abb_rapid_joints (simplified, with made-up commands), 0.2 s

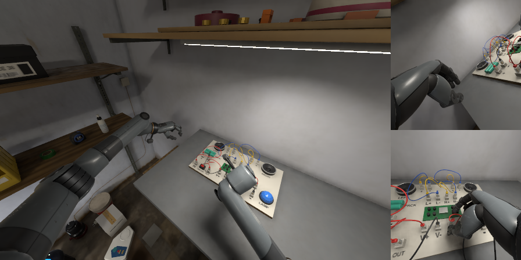R joints 1 16 -29 120 -23 -94 103, 515 -193 927, 38 24 -89, 41 -91 -7, 17, tips 16 23 124, 26 70 125, 6 44 74, -13 40 67. L joints 57 38 -41 56 115 -47 -63, 752 112 982, 25 -43 -87, -42 76 -49, 22, tips 17 -28 123, 25 -66 125, 6 -66 124, -13 -40 66. Torso joints 702. Base. Head 0 36. Camera 137 0 1473, 81 0 -59, 0 -100 0
T_ROB_R: MoveAbsJ [0.7,15.9,-29.2,120.3,-22.6,-93.9,102.6], v10, fine, tool0;
T_ROB_R: g_MoveTo 17.5;
T_ROB_R: Set_thumb [16.5,22.9,123.6];
T_ROB_R: Set_index [25.6,70.1,124.9];
T_ROB_R: Set_middle [5.6,43.5,74.3];
T_ROB_R: Set_ring [-13.1,40.1,67.0];
T_ROB_L: MoveAbsJ [56.6,37.8,-40.6,56.3,115.4,-47.2,-63.4], v10, fine, tool0;
T_ROB_L: g_MoveTo 22.3;
T_ROB_L: Set_thumb [16.8,-27.5,123.4];
T_ROB_L: Set_index [25.3,-66.3,124.5];
T_ROB_L: Set_middle [5.6,-66.3,124.1];
T_ROB_L: Set_ring [-13.1,-40.4,66.3];
Set_torso [702.0];
Set_base [0.0,0.0,0.0];
Set_head [0.1,36.0];

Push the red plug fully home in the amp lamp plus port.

T_ROB_R: MoveAbsJ [0.7,15.9,-29.2,120.2,-22.5,-93.8,102.6], v10, fine, tool0;
T_ROB_R: g_MoveTo 17.3;
T_ROB_R: Set_thumb [16.6,22.8,123.5];
T_ROB_R: Set_index [25.3,70.2,124.9];
T_ROB_R: Set_middle [5.6,43.8,74.8];
T_ROB_R: Set_ring [-13.2,40.6,67.3];
T_ROB_L: MoveAbsJ [56.6,37.8,-40.6,56.2,115.4,-47.2,-63.4], v10, fine, tool0;
T_ROB_L: g_MoveTo 22.1;
T_ROB_L: Set_thumb [16.9,-28.1,122.9];
T_ROB_L: Set_index [25.5,-67.2,124.7];
T_ROB_L: Set_middle [5.6,-66.0,124.1];
T_ROB_L: Set_ring [-13.3,-40.4,65.8];
